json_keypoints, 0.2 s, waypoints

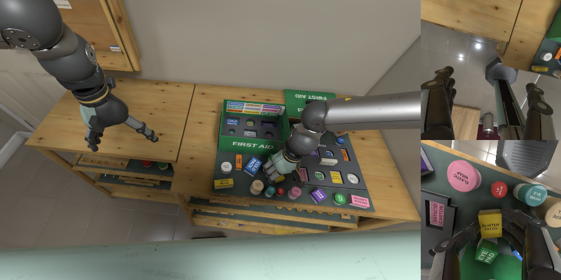R 393 -269 893, 0 0 -100, -23 97 0, 34, tips 0 -27 144, 23 26 147, 0 26 147, -23 26 147. L 409 210 1142, 0 0 -100, 0 -100 0, 126, tips 0 76 145, 23 -74 147, 0 -74 147, -23 -74 147. Base. Camera 126 -4 1549, 55 -2 -83, -5 -100 0
{"right": {"points": [393.2, -268.5, 1012.8, 399.7, -295.2, 892.9, 387.3, -242.2, 892.7], "thumb": [0.0, -26.6, 144.3], "index": [23.0, 25.5, 146.6], "middle": [0.0, 25.5, 146.6], "ring": [-23.0, 25.6, 146.6]}, "left": {"points": [408.9, 209.8, 1261.5, 408.7, 136.6, 1141.6, 408.5, 282.7, 1141.4], "thumb": [0.0, 75.7, 144.9], "index": [23.0, -74.1, 146.5], "middle": [0.0, -74.1, 146.5], "ring": [-23.0, -74.1, 146.5]}, "base": [0.0, 0.0, 0.000]}

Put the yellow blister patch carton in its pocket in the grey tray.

{"right": {"points": [393.3, -269.2, 1026.4, 398.0, -288.5, 906.5, 389.1, -250.3, 906.4], "thumb": [0.0, -8.8, 138.4], "index": [23.0, 13.7, 143.7], "middle": [0.0, 13.7, 143.8], "ring": [-23.0, 13.8, 143.8]}, "left": {"points": [408.8, 209.9, 1261.6, 408.5, 136.7, 1141.7, 408.3, 282.8, 1141.5]}, "base": [-0.1, -0.2, 0.000]}
